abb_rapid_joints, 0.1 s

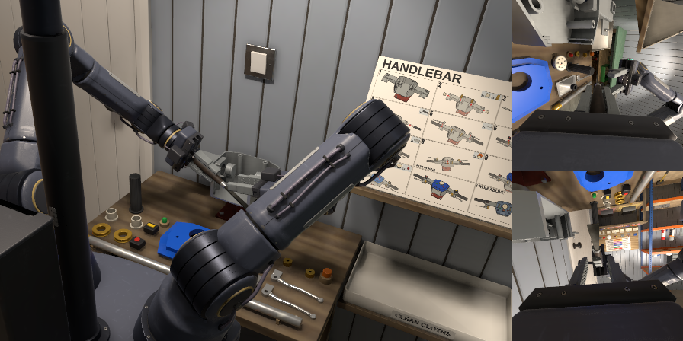R joints 23 41 14 108 60 58 38, 458 -60 225, 10 97 -23, -99 11 2, 36. L joints 10 42 12 99 46 55 -38, 471 17 220, -6 -90 -43, -5 -43 90, 21. Torso joints 561. Base. Camera -473 -458 850, 81 31 -50, 40 -91 9
T_ROB_R: MoveAbsJ [23.4,41.2,14.2,108.1,60.3,58.0,37.7], vmax, fine, tool0;
T_ROB_R: g_MoveTo 36.2;
T_ROB_L: MoveAbsJ [10.0,42.2,11.5,99.0,46.1,55.0,-38.2], vmax, fine, tool0;
T_ROB_L: g_MoveTo 20.9;
Set_torso [560.7];
Set_base [0.0,0.0,0.0];

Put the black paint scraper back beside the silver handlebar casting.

T_ROB_L: MoveAbsJ [10.0,42.5,11.5,98.6,45.9,55.7,-38.0], vmax, fine, tool0;
T_ROB_L: g_MoveTo 0.0;
Set_base [-0.1,0.0,0.0];
